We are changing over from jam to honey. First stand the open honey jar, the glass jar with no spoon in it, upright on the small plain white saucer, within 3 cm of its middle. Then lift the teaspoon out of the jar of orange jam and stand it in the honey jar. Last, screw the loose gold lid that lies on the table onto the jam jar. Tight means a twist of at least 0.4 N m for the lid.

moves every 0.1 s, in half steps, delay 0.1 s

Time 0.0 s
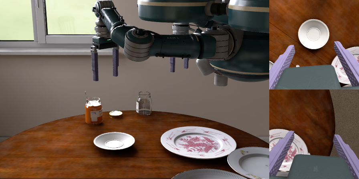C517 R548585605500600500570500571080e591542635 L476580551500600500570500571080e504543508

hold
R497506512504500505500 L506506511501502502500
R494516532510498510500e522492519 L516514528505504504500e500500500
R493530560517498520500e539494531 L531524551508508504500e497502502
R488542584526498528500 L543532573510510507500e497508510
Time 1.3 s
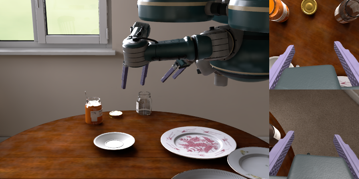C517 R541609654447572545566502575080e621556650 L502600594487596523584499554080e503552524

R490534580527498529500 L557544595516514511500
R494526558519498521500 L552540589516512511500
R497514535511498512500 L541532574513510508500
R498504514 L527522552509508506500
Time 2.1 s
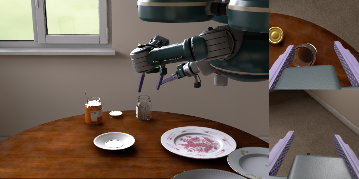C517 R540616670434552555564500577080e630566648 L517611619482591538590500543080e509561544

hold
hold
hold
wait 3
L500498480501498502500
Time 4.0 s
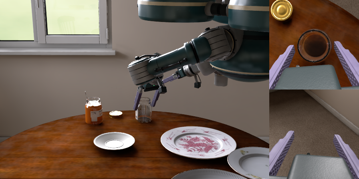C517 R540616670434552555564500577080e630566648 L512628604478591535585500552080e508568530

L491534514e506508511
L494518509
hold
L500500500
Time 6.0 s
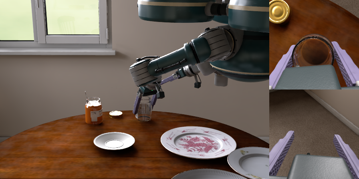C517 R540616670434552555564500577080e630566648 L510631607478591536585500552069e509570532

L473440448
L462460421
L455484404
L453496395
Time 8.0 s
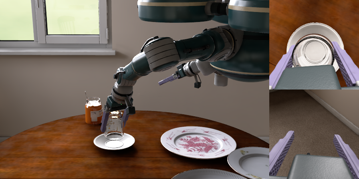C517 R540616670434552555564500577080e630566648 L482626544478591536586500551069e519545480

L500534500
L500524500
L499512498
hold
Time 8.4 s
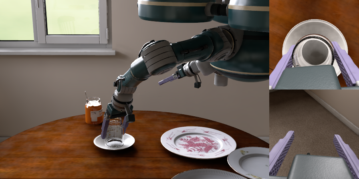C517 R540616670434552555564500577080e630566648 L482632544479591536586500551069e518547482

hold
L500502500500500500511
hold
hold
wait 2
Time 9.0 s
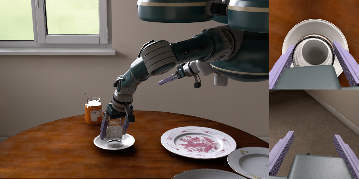C517 R540616670434552555564500577080e630566648 L482632544478591536586500551080e518547482

hold
L502490496
L507472490
L511448482
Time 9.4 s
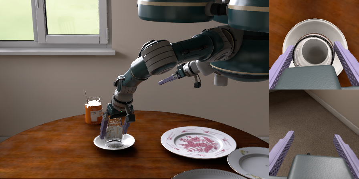C517 R540616670434552555564500577080e630566648 L482631544479591536586500551080e518547481

L515426471e539460463
L519414465
L523408465
L508418491504496499460
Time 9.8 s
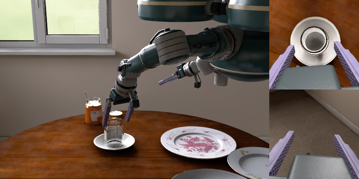C517 R540616670434552555564500577080e630565648 L486615537478591536586501551080e525539475

L479444541510490500460
L454468582514486502460
L443482601517484502500
L441488605517482502464
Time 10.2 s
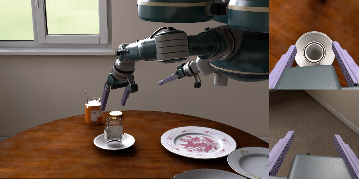C517 R540616670434552555564500577080e630565648 L481604547475588541582497557068e525539475

L440490606517480502500
L440492606516480505500
L440492606516482505500
L440490603516482505500
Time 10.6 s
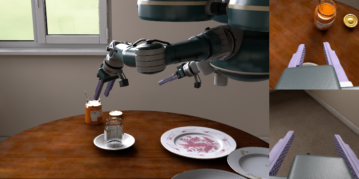C517 R540616670434552555564500577080e630566648 L468602570468582547574491567036e512549489

L444490595515484504500e470526580
L454494578514486505500e479516569
L466496558511490504500
L481498532507494502500
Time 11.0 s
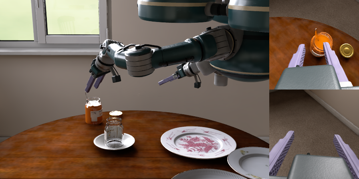C517 R540616670434552555564500577080e630566648 L458601588461577551567485573036e505555506

L491498512
hold
hold
hold
L493516510500500500491
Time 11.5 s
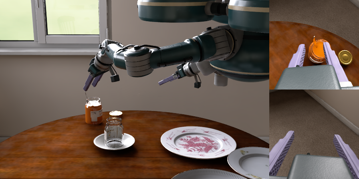C517 R540616670434552555564500577080e630566648 L456600591460575552565484574036e505556510

L483530520
L479538526
L481538527
L481536525
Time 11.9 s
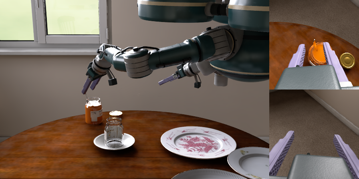C517 R540616670434552555564500577080e630566648 L453605594460576552565484574036e504559515

L483530520
L491518512
hold
L500500500
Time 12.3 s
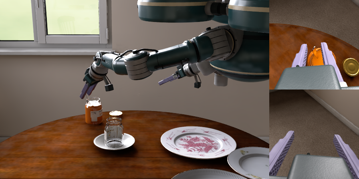C517 R540616670434552555564500577080e630566648 L450612599460575552565484574027e505561521

hold
L498498501498500501473
hold
L500500500
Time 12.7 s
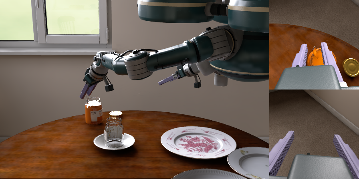C517 R540616670434552555564500577080e630566648 L450612599460575552565484574027e505561521

hold
hold
hold
hold
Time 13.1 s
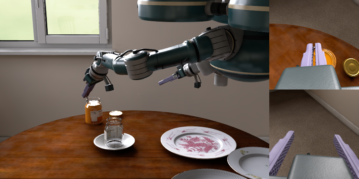C517 R540616670434552555564500577080e630566648 L450611599460576552566485574003e505561522

hold
hold
hold
hold
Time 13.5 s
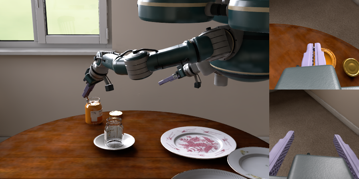C517 R540616670434552555564500577080e630566648 L450612599460576552565484574002e505561522

hold
L499496498
L499480498
L500462500
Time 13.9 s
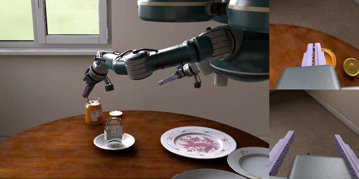C517 R540616670434552555564500577080e630566648 L450611599460576552565485574002e505561521

L501452502
L498448501
L498452501
L500454500
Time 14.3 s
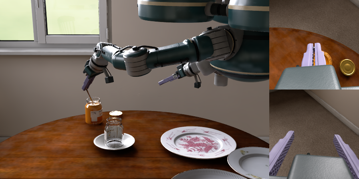C517 R540616670434552555564500577080e630566648 L450602599459576551565485574002e504558521

L501456502
L500456500
L500456500
L500454500
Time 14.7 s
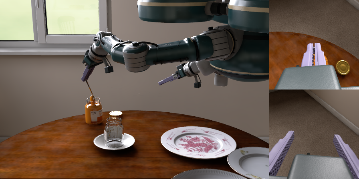C517 R540616670434552555564500577080e630566648 L450593599459576551565485574002e503554521

L502452499502500499500
L504452489
L515462464504506502500e501484452
L530480437505510504500e509492413
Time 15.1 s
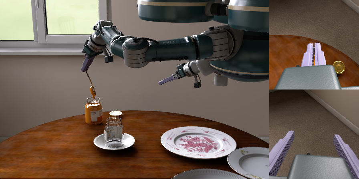C517 R540616670434552555564500577080e630566648 L450582598460575552565484574002e503551520

L538494418507514502500e519496395
L540500414506514501500e529490395
L540502414506514501500
L542504413506514501500
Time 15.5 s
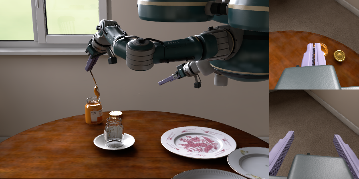C517 R540616670434552555564500577080e630566648 L457580582462572559572483568002e507549500

L542504413507516502500
L540502414507516502500
L540502414507514502500
L540502414507514502500
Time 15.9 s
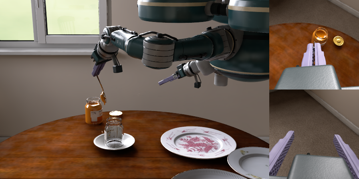C517 R540616670434552555564500577080e630565648 L466580564467568566579481559002e519543480

L539502415507514502500
L537502419506514501500
L530502437506512501500
L522502456506508501500
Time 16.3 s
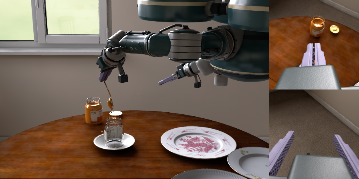C517 R540616670434552555564500577080e630565648 L474580547473564571584480550002e534537469

L510502477
hold
L499500498
hold
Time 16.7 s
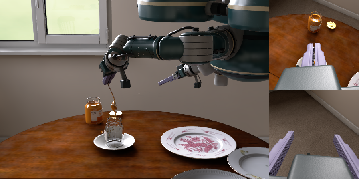C517 R540616670434552555564500577080e630566648 L477581541475562574586479547002e539538467

hold
hold
hold
hold
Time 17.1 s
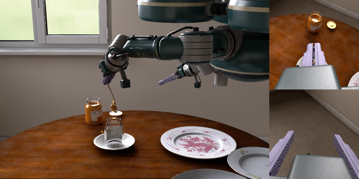C517 R540616670434552555564500577080e630566648 L477581541475563574586479547002e539538467

hold
hold
hold
hold
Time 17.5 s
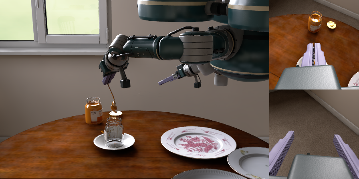C517 R540616670434552555564500577080e630566648 L477581541475563574586479547002e539538467

hold
hold
hold
hold
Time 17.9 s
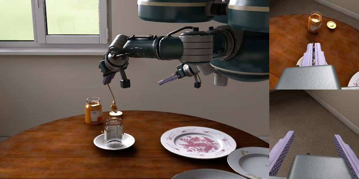C517 R540616670434552555564500577080e630566648 L477581541475563574586479547002e539538467

hold
L497518500
L496538501
L497552502
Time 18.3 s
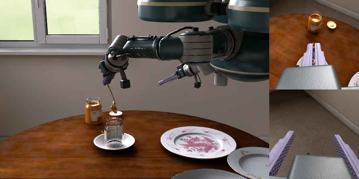C517 R540616670434552555564500577080e630566648 L477582541475563574586479547002e539538467

L500560500
L499566498
L498568497
L498568497
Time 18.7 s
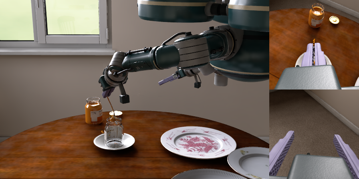C517 R540616670434552555564500577080e630566648 L477594541475562574586479547002e536541468

L498562497
L498546497497500500500
L499530498
L500516497
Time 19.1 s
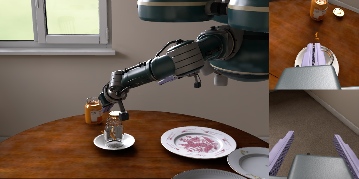C517 R540616670434552555564500577080e630566648 L476607541475563574586479547002e533545469

hold
hold
hold
hold
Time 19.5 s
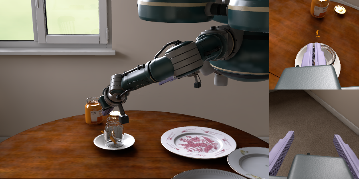C517 R540616670434552555564500577080e630566648 L476609540475563573586479547002e533546469

hold
hold
hold
hold
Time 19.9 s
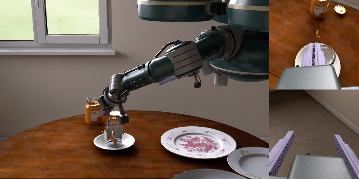C517 R540616670434552555564500577080e630566648 L476609540475563573586479547002e533546469

L500500500500500500526
hold
hold
hold
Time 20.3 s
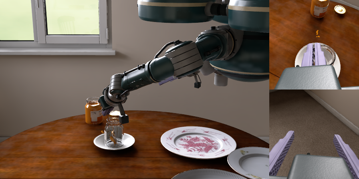C517 R540616670434552555564500577080e630566648 L476609540475563573586479547002e533546469

hold
hold
hold
hold
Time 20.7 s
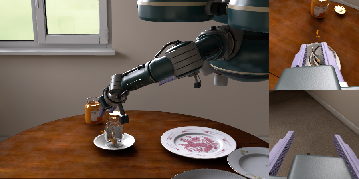C517 R540616670434552555564500577080e630566648 L476609540475563573586479547028e533546469

L500492500500498500512
L501474494496492498500
L500456490489484496540
L495438494484476492540
